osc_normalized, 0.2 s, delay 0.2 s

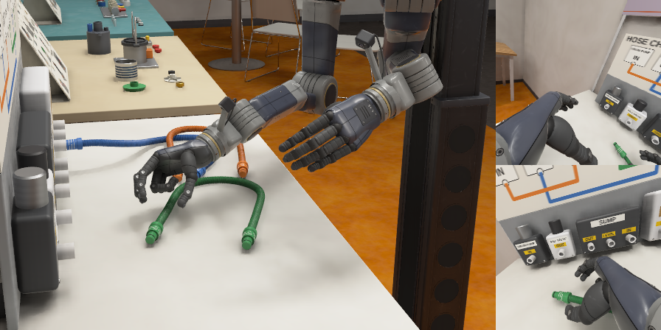R 505 136 59, 35 71 -61, 93 -34 14, 56, tips 15 11 124, 24 82 125, 6 82 125, -10 40 66, -22 39 60. L 311 314 206, 76 -33 -55, -47 -87 -13, 96, tips 15 12 123, 21 -106 124, 4 -106 125, -13 -107 122, -28 -104 102. Base. Camera 675 1472 609, -23 -91 -34, -97 24 0

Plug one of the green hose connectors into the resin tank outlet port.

[0.043, 0.056, -0.102, -0.060, 0.023, -0.025, 0.16, 0.001, 0.019, 0.000, 0.000, -0.027, 0.000, 0.000, -0.023, 0.000, 0.000, 0.000, 0.000, 0.000, 0.000, 0.000, 0.000, 0.000, 0.000, 0.000, 0.000, 0.000, -1.00, 0.000, 0.000, 0.000, 0.000, 0.000, 0.000, 0.000, 0.000, 0.000, 0.000, 0.000, 0.000, 0.000, 0.000, 0.000, 0.000, 0.000, 0.000]
